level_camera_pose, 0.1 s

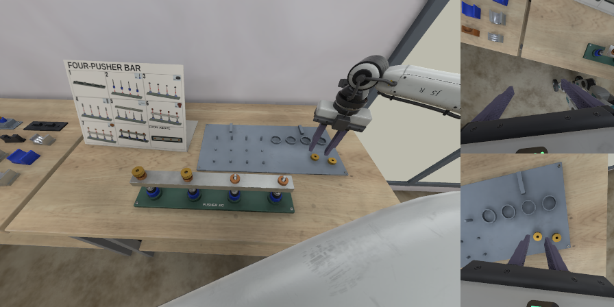R 311 426 379, 0 100 0, 92 0 -38, 40. L -526 223 74, 0 100 0, 94 0 34, 128. Base. Head -20 50. Camera 480, 0 77 64, 100 0 0
R578606345500600500592500462040 L369556268500600500594500534128 B500500500 E500500

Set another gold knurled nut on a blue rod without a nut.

R578608345 E501500
